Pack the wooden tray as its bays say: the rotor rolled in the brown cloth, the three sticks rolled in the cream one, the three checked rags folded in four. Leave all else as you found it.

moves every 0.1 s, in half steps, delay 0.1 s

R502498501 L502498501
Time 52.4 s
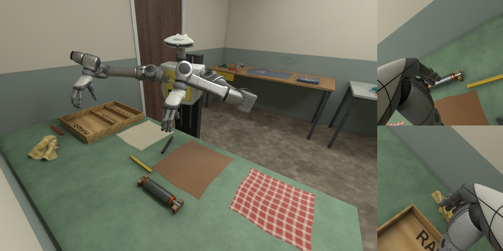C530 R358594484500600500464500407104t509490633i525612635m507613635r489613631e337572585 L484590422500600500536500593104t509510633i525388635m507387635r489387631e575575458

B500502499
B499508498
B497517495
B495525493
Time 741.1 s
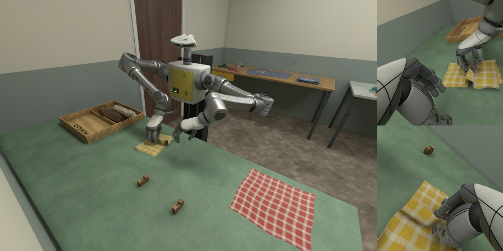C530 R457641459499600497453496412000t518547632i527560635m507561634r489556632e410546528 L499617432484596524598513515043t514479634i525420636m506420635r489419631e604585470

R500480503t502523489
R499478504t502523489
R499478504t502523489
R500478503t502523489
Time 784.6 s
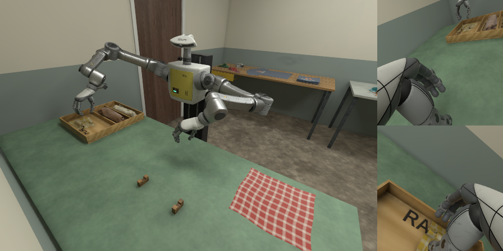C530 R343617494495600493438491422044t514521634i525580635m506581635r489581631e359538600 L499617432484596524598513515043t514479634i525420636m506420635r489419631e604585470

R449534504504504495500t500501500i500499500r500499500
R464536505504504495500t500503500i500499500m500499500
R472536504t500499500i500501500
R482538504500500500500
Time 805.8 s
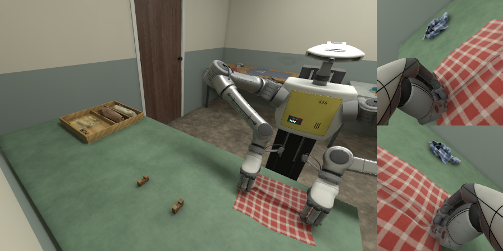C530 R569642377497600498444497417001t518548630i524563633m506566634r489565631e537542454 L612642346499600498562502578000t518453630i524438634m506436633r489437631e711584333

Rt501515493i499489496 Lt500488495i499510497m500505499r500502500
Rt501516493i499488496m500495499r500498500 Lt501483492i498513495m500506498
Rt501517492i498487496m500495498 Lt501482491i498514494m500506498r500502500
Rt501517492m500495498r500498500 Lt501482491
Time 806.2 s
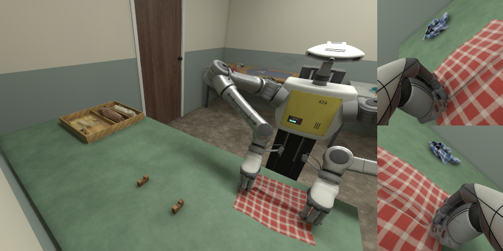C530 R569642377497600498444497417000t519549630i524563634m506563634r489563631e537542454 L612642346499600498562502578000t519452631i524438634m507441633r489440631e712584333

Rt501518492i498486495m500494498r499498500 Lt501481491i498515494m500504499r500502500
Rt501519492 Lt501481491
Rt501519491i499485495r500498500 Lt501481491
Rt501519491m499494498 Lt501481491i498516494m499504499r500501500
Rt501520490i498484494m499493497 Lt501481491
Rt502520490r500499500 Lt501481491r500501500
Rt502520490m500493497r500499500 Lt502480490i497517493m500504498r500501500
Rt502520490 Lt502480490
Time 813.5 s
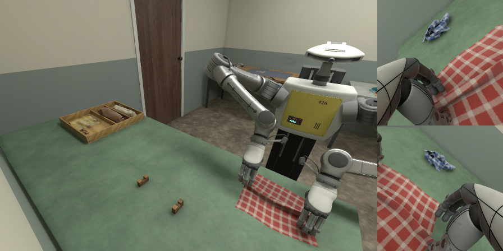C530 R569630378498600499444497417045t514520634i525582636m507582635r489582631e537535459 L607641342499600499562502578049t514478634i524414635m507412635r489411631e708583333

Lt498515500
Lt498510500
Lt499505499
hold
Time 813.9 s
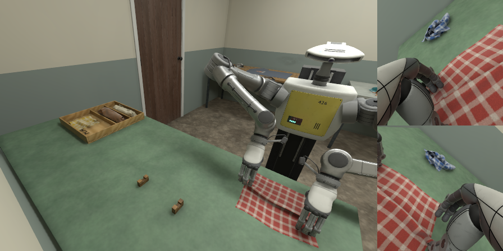C530 R569630378498600498444497417045t514520634i525582636m507582635r489582631e537535459 L607641342499600499562501578073t511497634i525408636m507408635r489408631e708583333

Lt500499500
Lt500497500
L500496503t501496500
L500490503t501495500
L500484500t501496500
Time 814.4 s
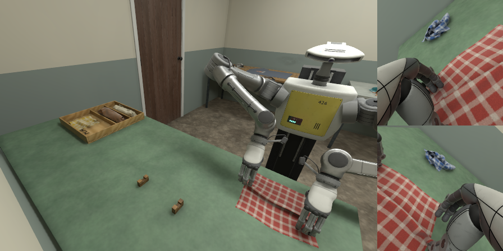C530 R569630378498600498444497417045t514520634i525582636m507582635r489582631e537535459 L607641342499600499562502578070t511494633i525408636m506408635r489408631e708583333

L502480501t500497501
L503476502
L505474504
L508472506t500499500
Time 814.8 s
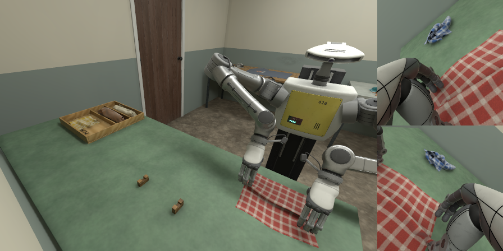C530 R569630378498600498444497417045t514520634i525582636m507582635r489582631e537535459 L607637342499600498562502578067t512491634i525408636m506408635r489408631e709581333

L510470507
L507480508
L502492504
hold
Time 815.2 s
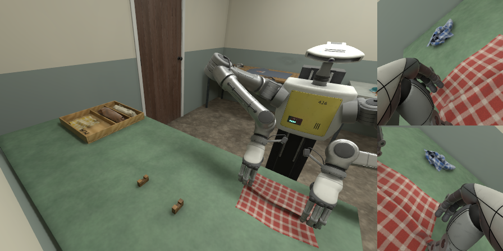C530 R569630378498600498444497417045t514520634i525582636m507582635r489582631e537535459 L609633344499600498562502578066t512490634i525408636m506408635r489408631e710578333

hold
L502498501
hold
R507500498t500497500i500502500m500503500r500503500 L506498505t500498500i500503500m500502501r500502500
R515504491i500503500 L515500507t500496500i500502500m500501500
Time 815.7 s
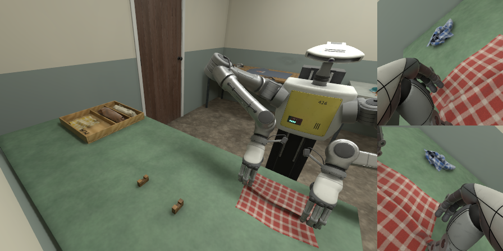C530 R569630378498600498444497417046t514520634i525582636m507582635r489582631e537535459 L609633343499600498562502578066t512490634i525408636m506408635r489408631e709578333

R520508487r500502500 L521502509t501488499i499506500m500504500r500505500
R520510487t499496500i500504500m500504500r500504500 L520502507t500499500i500502500m500503500r500502500
R515512494t500498500i500502500m500502500r500502500e508506476 L514504505t500499500i500504500m500505500r500504500
R507516498t499495500i500504500m500504500r500505500 L508506506t500496500i500503500m500501500
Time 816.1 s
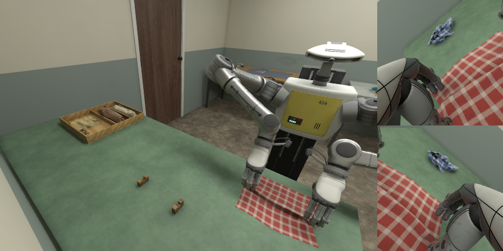C530 R572632375498600499444498417054t513516634i525586636m507586635r489587631e539537455 L612633345499600498562502578056t513484634i525413636m506412635r489412631e712579333

R503518500m500503500r500503500 L504510505t501487498i500506499m500502499
R502522501 L500516503t499500500i500501500m500501500
R500522503 L499520502i500499500
R500522503 L502520501
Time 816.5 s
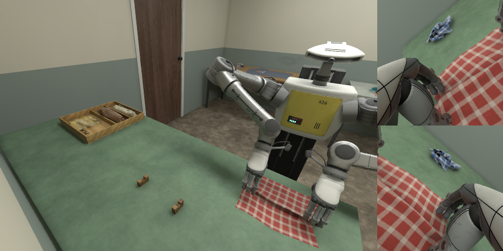C530 R573636375498600499444498417061t512512634i525589636m507589635r489590631e539538452 L613636345499600498562502578047t514479634i525417635m506415635r489414631e713580333

R502518501 L502516501i500499500
R502514501 L502514501
R500512503 L502514501
R500512503 L500512503
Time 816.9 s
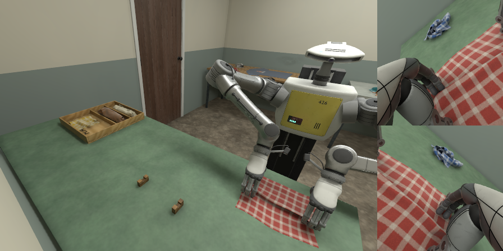C530 R573640375498600499444497417061t512512634i525589636m507590635r489590631e539541450 L613640345499600498562502578052t513483634i525415635m506415635r489414631e713583333

R502508501 L500508503e497504500
Le497500500
hold
Lt500501500
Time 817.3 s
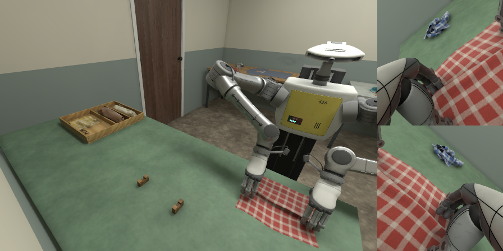C530 R573641375498600499444498417061t512512634i525589636m507590635r489590631e539542450 L613641345499600499562502578052t513483634i525415635m506415635r489414631e713584333

hold
Rt500501500
Rt501504500i500497500m500497500r500497500 Lr500503500
Rt500507500i499496500m500498500r500494500 Lt500491499i500505499m500502499r500506500
Rt501517498i499491499m500496499 Lt501483498i499510499m500505499
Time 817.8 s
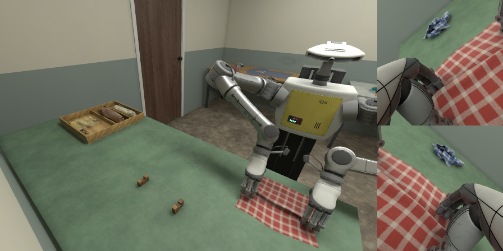C530 R573641375498600499444498417059t512512634i525587636m507588635r489588631e539542450 L613641345499600499562501578052t513483634i525415635m506415635r489416631e713584333

Rt502527496i499487498m500493499r500496500 Lt502476495i499512498m500507499
Rt502525496i499488498m500493499r500496500 Lt502474493i499514497m500509499r500504500
Rt499492501i501504501m500499501r500499500 Lt500486496i500509498m500508499r500506500
Rt497482503i501509502r500501500 Lt497519505i501491503m500498502r500499500
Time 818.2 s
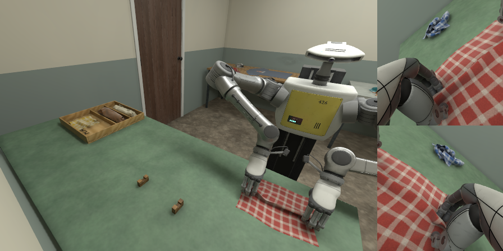C530 R573642374498600499444498417025t517536631i524574634m507581634r489582631e539543450 L613642345499600499562502578013t518456629i524432633m506424634r489422631e713584333

Ri501511502 Li501488503m500494502
Rt498487501 Li501490502m500493502
Rt498490501i500501500 Lt498509501m500497501
Rt500498501i500495500m500497500r500497500 Lt499503500i500502500m500503500r500502500
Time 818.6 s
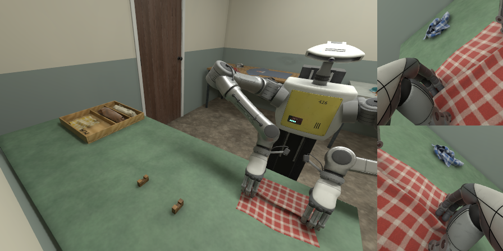C530 R573641374498600499444498417047t514521633i525585636m507583635r489584631e539542450 L613641345499600498562502578039t514475634i525421636m506419636r489420631e713584333

Rt500506500i500495499m500498500r500495500
Rt501516497i499492498m500496499 Lt500500501i500501499m500501499
Rt502525494i499488497m500494498r500496500 Lt500495499i500502499m500501499r500504500
R499504502t499496501i500501501m500499500r500501500 Lt501490498i500504499m500502499r500505500
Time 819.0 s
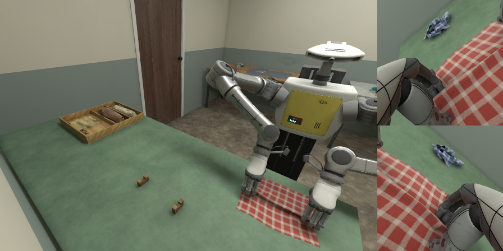C530 R573641375498600499444498417033t515529632i524577634m507580635r489579631e539542450 L613641345499600499562502578037t514475634i525423635m506422635r489422631e713584333

Rm500502501 Lt501490498
Ri501508502m500504502 Lt500494499
Rt499494501i500501500m500501500r500497500 Lt500491498i499506499m500503499r500501500
Rt500502500i500496499m500499500r500494500 Lt500487496i499508498m500505499r500501500
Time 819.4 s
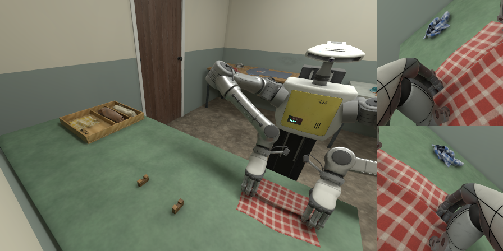C530 R573641374498600499444497417037t515527633i525580636m507580635r489580631e539542450 L613642345499600499562502578024t516466632i525427634m506424634r489427631e713584333

Rt500507499i499493499m500497499 Lt500490497i499507499r500502500
Rt501513497i499491498m500495499r500497500 Lt497514503i501494502m500499501r500498500
Rt501519495i499489498m500494499 Lt497515505i501495503m500499502r499500500
Rt502523492i499486496m500492498r500498500 Lt498508503i501496501m500498501r500502500
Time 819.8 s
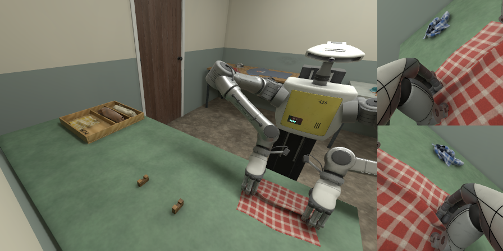C530 R573642375498600499444498417021t517537631i524571634m507576634r489574631e539542450 L613642345499600498562502578020t516464632i524431634m506427634r489427631e713584333

Rt500516495i500490498m500493499r500497500 Lt500494499i500502499m500501500r500504500
Rt499504500i500496500r500496500 Lt501487497i499507498m500503499r500504500
Rt498497503i500499501m500499501r500495500 Lt501490498i500505499
Rt498496502i500498500m500499501r500495500 Lt500488496i499506499m500504499
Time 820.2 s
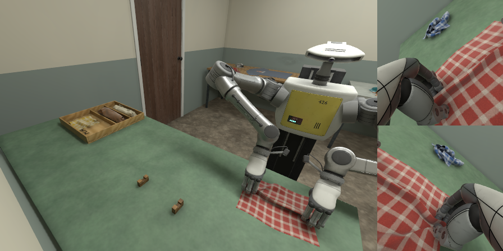C530 R573642375498600498444497417002t519549629i524564633m507569633r489570631e539543450 L613642345499600498562502578012t517459632i524434634m506428634r488431631e713584333

Rt498495502i500499500r500496500 Lt500486495i499508498m500505499r500502500
Rt499502500i500497500m500497500r500497500 Lt501484493i499510497m500506498
Rt499503499 Lt500486494i499510497m500506499r500502500
Rt500512496i499493498m500496499r500498500 Lt500486493i499511496m500505499r500502500
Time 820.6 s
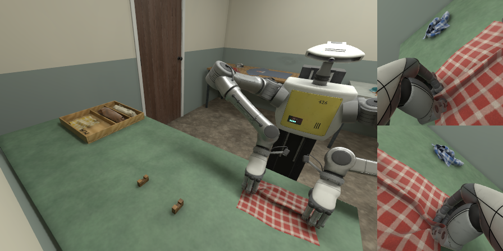C530 R573642375497600498444497417003t518546631i524562634m507567634r489565631e539543450 L613642345499600498562502578000t519451629i524437633m506434633r488433631e713584333

Rt501518492i499489496m500494498r500498500 Lt500485493i499512496r500503500
Rt501518492i499489496r500498500 Lt501484493i499513496m500504499r500503500
Rt501518491i499488495m499495498r500498500 Lt501485493
Rt501519491i498487495 Lt501484493i498514495m500504499r500502500
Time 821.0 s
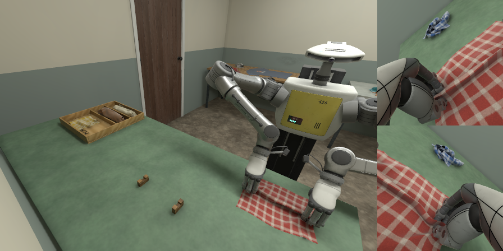C530 R573642375497600498444497417000t518548631i525562634m507564633r489562631e539543450 L613642345499600498562502578000t519450630i525437634m506437633r488437631e713584333

R502500501t501519491m500494498 L500498500t501483493i498515495m500505499r500502500
R502498501t501519491r500499500 L500496500t501483492r500502500
Rt501519491i498486495 Lt501483492i498516494r500502500
R500496500t501519491r500499500 L502496501t501482491i497517493m499506498r500502500
R502494501t501520491m499494498 L500494503t501482491
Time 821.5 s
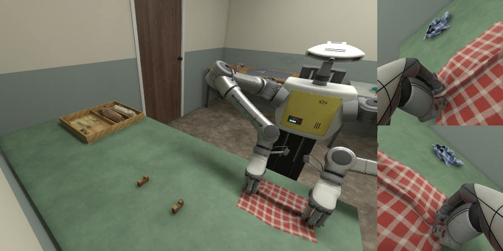C530 R573642375498600498444497417000t518548631i524562634m507564634r489561631e539542450 L613641345499600499562502578000t519449630i525437635m507438634r488439631e713584333

Rt502520490 L500494503t501482491
Rt502520490i498485494m500493498r500499500 Lt501482491
Rt502520490 L502498501t501482491
Rt502520490 Lt501482491r500501500
Rt502521490i498484494 Lt501482491
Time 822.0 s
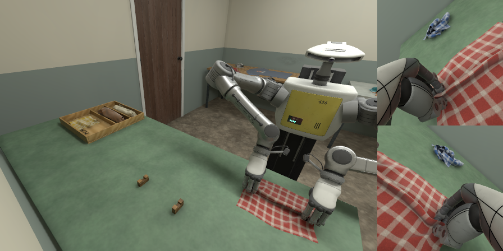C530 R573641375498600499444497417000t518548631i524562634m507563634r489560631e539542450 L613641345499600498562502578000t519449630i525436635m506440633r488441631e713583333

Rt502521490m499493497 Lt501482491
Rt502521490r500499500 Lt501482491
Rt502521490 Lt501482491
Rt502522490 Lt501482491
R500496503t502522490 Lt501482491
R500494503t502522489 L502494501t501482491
R500492503t502522489i498483493m500492497 L502492501t501482491
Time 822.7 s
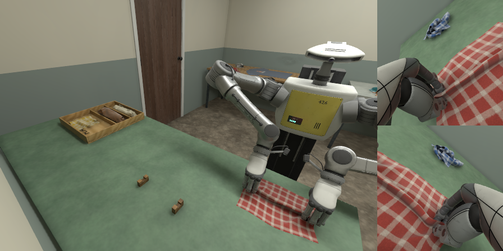C530 R573641375498600499444497417000t518548632i524563635m506563634r489559631e539542450 L613641345499600499562502578000t519449630i525436635m506440633r488442631e713583333

R502492501t502522489r500499500 L500490503t501482491
R502490501t502522489 L500490503t501482491
R502488501t502522489 L502488501t501482491
R500488503t502522489 L502488501t501482491
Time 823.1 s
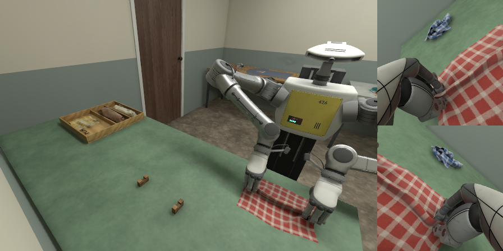C530 R573639375498600498444497417000t518548632i525562635m506564635r489558631e539541450 L613639345499600498562502578000t519449630i525436635m506440633r488442631e713582333

R500488503t502522489 L502486501t501482491
R502486501t502522489 L500484503t501482491
R502482501t502522489 L500482503t501482491
R502480501t502522489 L502482501t501482491
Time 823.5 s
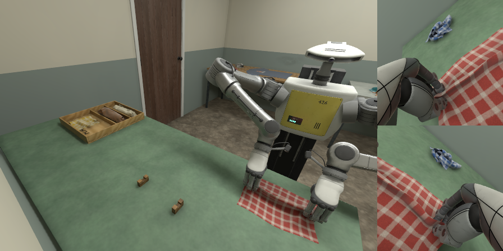C530 R573636375498600498444497417000t518548632i525562635m506564635r489558631e539540451 L613636345499600498562502578000t519449630i525436635m506440633r488442631e713581333

R502480501t502522489 L502480501t501482491
R500484503t502522489 L500482503t501482491
Rt502522489 Lt501482491
Rt502522489 Lt501482491
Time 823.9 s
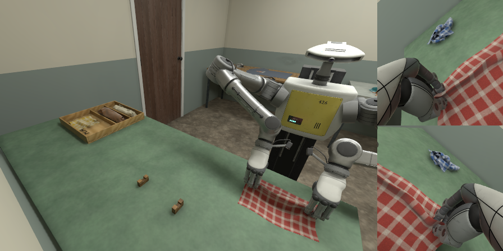C530 R573633375497600498444497417000t518548632i525562635m506564635r489558631e539537453 L613633345499600498562502578000t519449630i525436635m506440633r488442631e713579333

Rt502522489 Lt501482491
R502498501t502522489 Lt501482491
Rt502522489 Lt501482491
Rt502522489 L502498501t501482491
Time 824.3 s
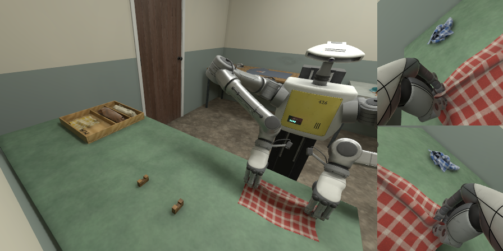C530 R573633375498600499444497417000t518548632i525562635m506564635r489558631e539537453 L613633345499600498562502578000t519449630i525436635m506440633r488442631e713579333

Rt502522489 Lt501482491
Rt502522489 Lt501482491
R502494501t502522489 L502494501t501482491
R500472500t502522489 L502474501t501482491e498476499
R500450500t502522489e505470516 L502450501t501482491
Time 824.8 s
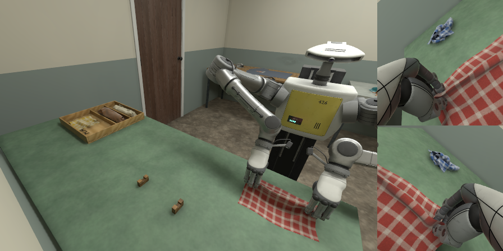C530 R573632375498600499444498417000t518548632i525562635m506564635r489558631e539537453 L613632345499600499562502578000t519449630i525436635m506440633r488442631e713578333

R500440503t502522489 L500438503t501482491
R500444503t502522489 L502442501t501482491
R500452500t502522489 L500450500t501482491
R498458499t502522489 L498458499t501482491
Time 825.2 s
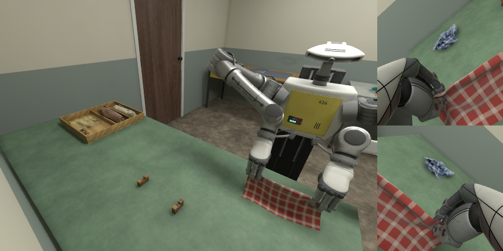C530 R572621375497600498444497417000t518548632i525562635m506564635r489558631e540531457 L613620345499600498562502578000t519449630i525436635m506440633r488442631e713570332

R492464497497500500500t502522489 L492462497497500500500t501482491
R485466493495500504500t502522489 L485466493495500504500t501482491
R471470488495500504500t502522489 L471470488494500505500t501482491
R461474482495500504500t502522489 L461474482494500505500t501482491
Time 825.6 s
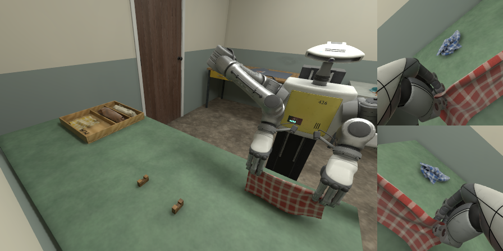C530 R570613373496600496444495417000t518548632i525562635m506564635r489558631e540527461 L610613343497600496562505578000t519449630i525436635m506440633r488442631e712566333

R453480479494500505500t502522489 L451480478494500505500t501482491
R451486478494500505500t502522489 L451486475494500505500t501482491
R454492477494500505500t502522489e496506502 L456492476494500505500t501482491e466500504
R459496478495500504500t502522489 L459494478494500505500t501482491
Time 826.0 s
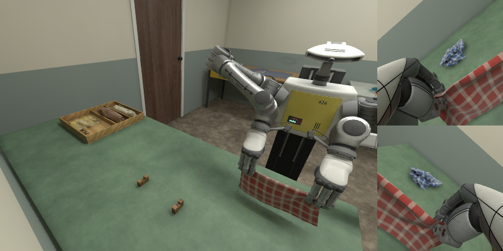C530 R560610368493599492445490417000t518548632i525562635m506564635r489558631e539528464 L600609338495600492562509578000t519449630i525436635m506440633r488442631e705565333

R461498478495500504500t502522489 L460496479495500506500t501482491
R459500478493502502500t502522489 L460500479496500505500t501482491
R459500478492500504500t502522489 L461502478495500504500t501482491
R459502478494500505500t502522489 L461504478494500505500t501482491
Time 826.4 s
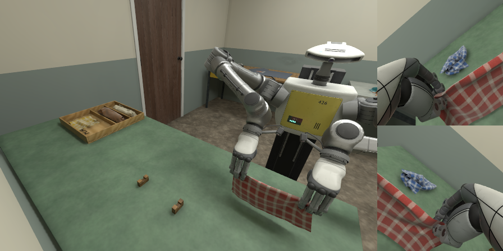C530 R551610363491599488444486418000t518548632i525562635m506564635r489558631e538530464 L591609333492599489562514578000t519449630i525436635m506440633r488442631e699566334

R460504477495500504500t502522489 L460504477494500505500t501482491
R460506477495500504500t502522489 L460506477495500506500t501482491
R458508475494500505500t502522489 L460508477495500506500t501482491
R463510476494500505500t502522489 L463512476494500505500t501482491e468514508
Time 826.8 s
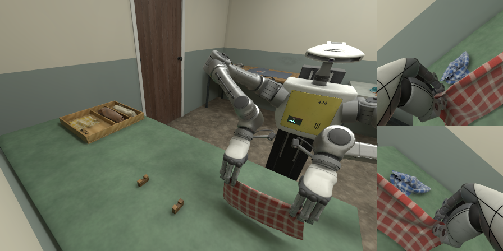C530 R541611357489598485445481418000t518548632i525562635m506564635r489558631e536533463 L582611327489598486561518577000t519449630i525436635m506440633r488442631e692569335

R478506486t502522489 L477506484t501482491
Rt502522489 Lt501482491
Rt502522489 L503498502t501482491
Rt502522489 Lt501482491
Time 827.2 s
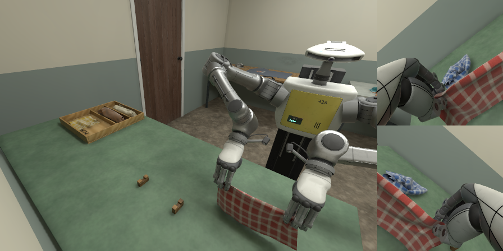C530 R537613354487598483446479419000t518548632i525562635m506564635r489558631e536535462 L577612324488598483561521577000t519449630i525436635m506440633r488442631e688570336

Rt502522489 Lt501482491
Rt502522489 Lt501482491
R503498500t502522489 Lt501482491
Rt502522489 L501498498t501482491
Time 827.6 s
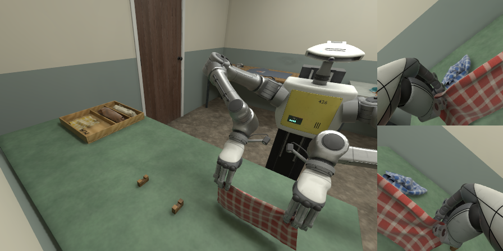C530 R537612354487598483445479419000t518548632i525562635m506564635r489558631e536535462 L577612325488598483561521577000t519449630i525436635m506440633r488442631e688570336

Rt502522489 Lt501482491
R503498500t502522489 L502498501t501482491
Rt502522489 Lt501482491
Rt502522489 Lt501482491
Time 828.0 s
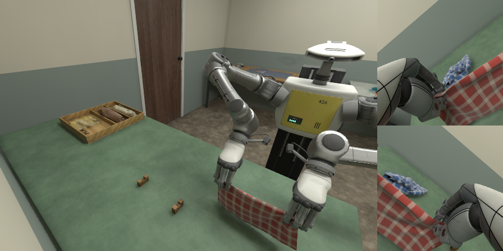C530 R537612354487598483446479419000t518548632i525562635m506564635r489558631e536535462 L577612324487598483561521577000t519449630i525436635m506440633r488442631e688570336

Rt502522489 Lt501482491
Rt502522489 Lt501482491
Rt502522489 Lt501482491
Rt502522489 Lt501482491
